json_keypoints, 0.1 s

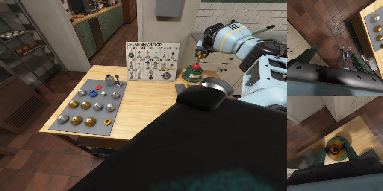R 406 -850 1041, 20 -46 -87, -90 -44 2, 58. L 472 410 1160, 0 0 -100, 0 -100 0, 110. Base. Head -40 48. Camera 136 -51 1381, 51 -43 -74, -64 -77 0
{"right": {"points": [381.1, -795.1, 1144.5, 440.7, -832.9, 1040.0, 370.6, -866.9, 1041.3]}, "left": {"points": [472.6, 410.2, 1280.4, 472.5, 345.3, 1160.4, 472.5, 475.3, 1160.5]}, "base": [0.0, 0.0, 0.000], "head": [-0.698, 0.836]}

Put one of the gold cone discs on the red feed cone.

{"right": {"points": [381.2, -795.0, 1141.2, 438.6, -833.9, 1036.7, 372.9, -865.8, 1037.9]}, "left": {"points": [472.7, 410.4, 1280.4, 472.6, 345.5, 1160.3, 472.6, 475.5, 1160.4]}, "base": [0.1, 0.0, 0.000]}
